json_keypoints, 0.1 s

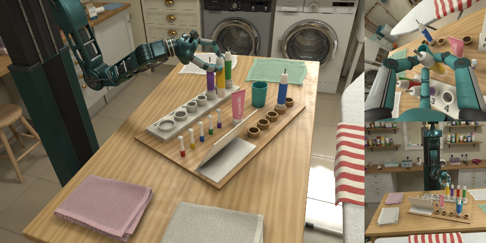R 605 52 202, 86 21 -46, -30 -52 -80, 26, tips 0 -18 151, 24 14 153, -17 10 151. Base. Camera 840 -862 635, -32 75 -58, 94 34 -8
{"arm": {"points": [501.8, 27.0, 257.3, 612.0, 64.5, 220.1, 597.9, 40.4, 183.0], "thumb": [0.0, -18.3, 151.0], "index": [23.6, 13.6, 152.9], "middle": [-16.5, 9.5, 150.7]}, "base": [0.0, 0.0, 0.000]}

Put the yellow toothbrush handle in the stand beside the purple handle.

{"arm": {"points": [452.9, 30.2, 262.2, 560.8, 64.3, 219.1, 551.3, 47.9, 194.0], "thumb": [1.0, -12.3, 149.0], "index": [6.6, 3.1, 144.9], "middle": [-7.5, 9.5, 147.6]}, "base": [-0.2, 0.0, 0.000]}
